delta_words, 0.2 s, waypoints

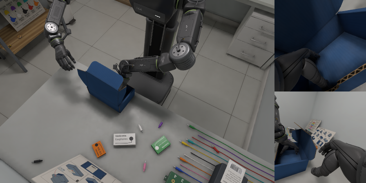R -313 771 607, 50 82 -29, 11 -40 -91, 50, tips 12 8 104, 18 70 105, 3 71 105, -11 71 102, -23 73 92. L -88 928 506, -1 100 -3, 50 3 87, 81, tips 12 12 103, 18 -89 104, 2 -89 104, -11 -90 102, -23 -88 86. Base. Camera 1740, 3 86 50, 100 -3 0

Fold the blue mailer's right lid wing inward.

R left 24 down 8 near 31 tipaway 4 cw 10 tipright 19 open 3t500499500i500502500m500501500r500502500l500501500 L down 11 away 2 tipaway 2 cw 1t501498501i500499500m505500503r500500500l500500500 B500500500
